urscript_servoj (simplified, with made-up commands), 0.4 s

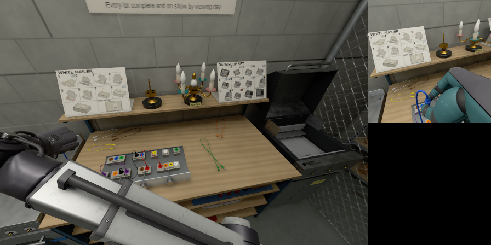R joints -65 122 94 -43 -89 104, 425 495 498, 39 55 -74, 80 -59 -2, 0, tips 16 42 121, 16 64 123, 7 33 70, -8 29 65, -17 31 57. Torso joints 692. Base. Camera 37 153 825, 77 -18 -61, -23 -97 0
servoj([-1.1372, 2.1346, 0.094, -0.7560, -1.5511, 1.8136])
rq_move(255)
set_thumb([0.016, 0.042, 0.121])
set_index([0.016, 0.064, 0.123])
set_middle([0.007, 0.033, 0.070])
set_ring([-0.008, 0.029, 0.065])
set_little([-0.017, 0.031, 0.057])
set_torso([0.692])
set_base([0.000, 0.000, 0.0000])

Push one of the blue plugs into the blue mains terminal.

servoj([-1.1911, 2.0648, 0.072, -0.7789, -1.5891, 1.8468])
rq_move(254)
set_thumb([0.017, 0.052, 0.117])
set_index([0.017, 0.054, 0.120])
set_ring([-0.008, 0.028, 0.064])
set_little([-0.016, 0.031, 0.057])
